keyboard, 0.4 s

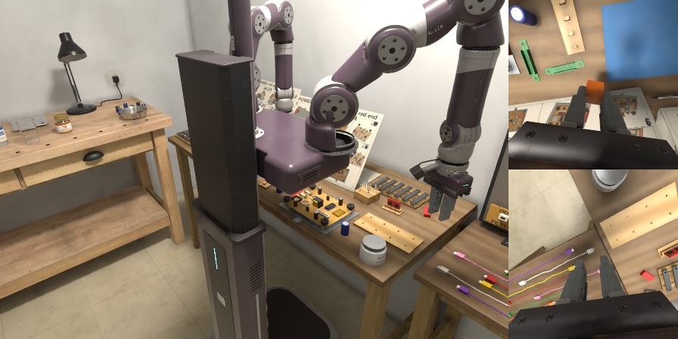R 451 525 709, 1 100 1, -36 -1 93, 24. L 97 565 1254, 0 100 -1, -36 1 93, 25. Base. Camera 678, -2 47 88, 100 5 0

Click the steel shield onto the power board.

R> d34 f9 w1 k3 e11 l3 L> x25
